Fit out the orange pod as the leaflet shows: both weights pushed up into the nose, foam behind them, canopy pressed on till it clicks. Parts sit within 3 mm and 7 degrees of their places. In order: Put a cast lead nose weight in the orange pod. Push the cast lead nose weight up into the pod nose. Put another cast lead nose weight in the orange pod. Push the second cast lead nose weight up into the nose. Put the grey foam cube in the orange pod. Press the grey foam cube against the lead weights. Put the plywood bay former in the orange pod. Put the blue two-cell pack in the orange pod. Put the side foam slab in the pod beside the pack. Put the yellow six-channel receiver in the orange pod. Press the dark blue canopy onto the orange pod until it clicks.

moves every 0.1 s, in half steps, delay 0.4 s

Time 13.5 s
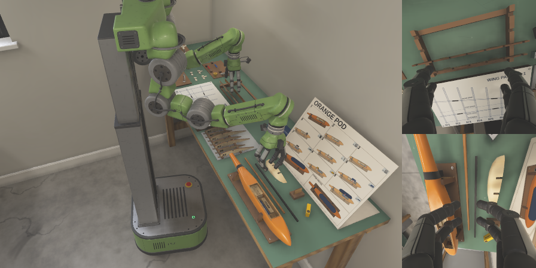C541 R559726467493598482595512527029t518477647i518522646m482522646r482478646e494688498 L536725615500600500514500401126t518574647i518426647m482426647r482574647e464688607

R481538565497526494500e482518515 Le502500500
R487526534500510498500e489510508
R494510511
hold
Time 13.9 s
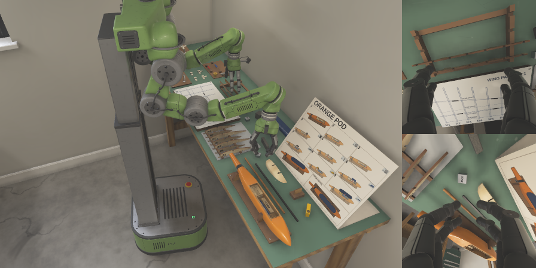C541 R557731491490597476595502468029t518477647i518522646m482522646r482478646e489690507 L536725615500600500514500401126t518574647i518426647m482426647r482574647e464688607

hold
hold
hold
R500498498
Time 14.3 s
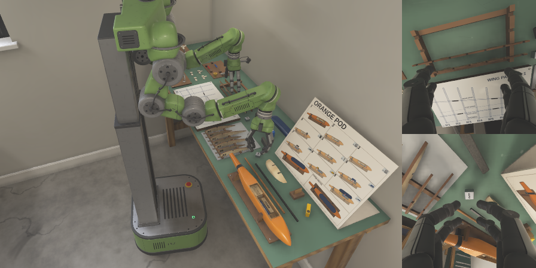C541 R555736498490596475592500461029t518477647i518522646m482522646r482478646e486693509 L536725615500600500514500401126t518574647i518426647m482426647r482574647e464688607

R500500498
hold
hold
hold
R498520498
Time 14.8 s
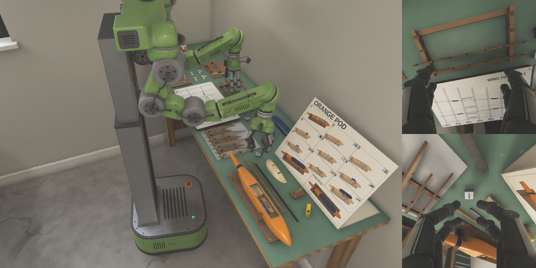C541 R555736498490596476592500462029t518477647i518522646m482522646r482478646e486693509 L536725615500600500514500401126t518574647i518426647m482426647r482574647e464688607

R500540498e498518498
R500544498
R500532500
R498518500
hold
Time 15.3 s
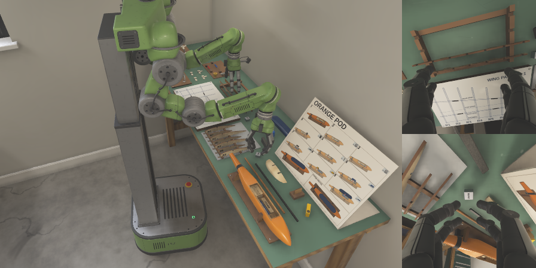C541 R555738497490596476592500461029t518477647i518522646m482522646r482478646e486694509 L536725615500600500514500401126t518574647i518426647m482426647r482574647e464688607

hold
hold
Rt500506500i500495500m500495500r500505500
R498500498
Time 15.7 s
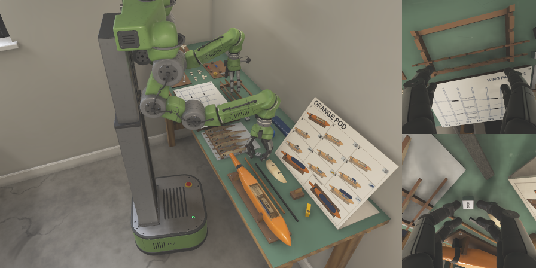C541 R555745497490596476592500461029t518477647i518522646m482522646r482478646e486697509 L536725615500600500514500401126t518574647i518426647m482426647r482574647e464688607

Rt500506500i500495500m500495500r500505500
Rt500504500i500495500m500495500r500505500
Rt500504499i500496499m500496499r500504499
Rt500507497i500490496m500491497r500509497
Rt500511495i500485493m500488494r500512494
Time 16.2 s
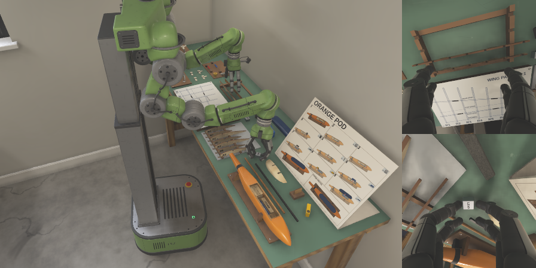C541 R555745497490596476592500462021t518482647i518519647m482519647r482481647e486697509 L536725615500600500514500401126t518574647i518426647m482426647r482574647e464688607

hold
Rt500512495i500484494m500493497r500507497
Rt500511496r500505499
hold
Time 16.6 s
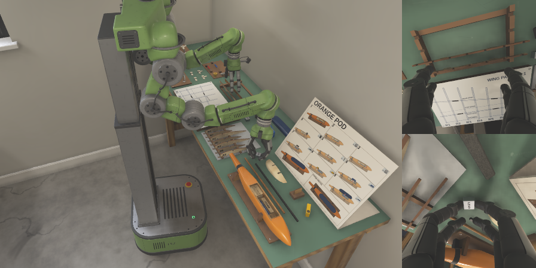C541 R555745497490596476592500462017t518484647i518517647m482513645r482487645e486697509 L536725615500600500514500401126t518574647i518426647m482426647r482574647e464688607

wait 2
R498466500
R503438495500504498500
R523432466495516495500
R542444429489532492500
